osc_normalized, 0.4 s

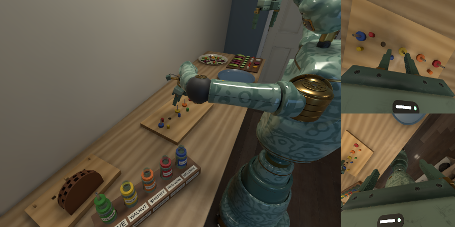R 310 -303 461, 0 0 -100, -56 -83 0, 110. L 580 139 114, 30 4 -95, 11 -99 -1, 36. Base. Camera 131 814 653, 47 -64 -61, -82 -58 -2

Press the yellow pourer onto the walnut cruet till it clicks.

[0.000, 0.000, 0.000, 0.000, 0.000, 0.000, -1.00, 0.026, -0.117, -0.082, 0.000, 0.000, 0.000, 0.34, 0.000, 0.000, 0.000]
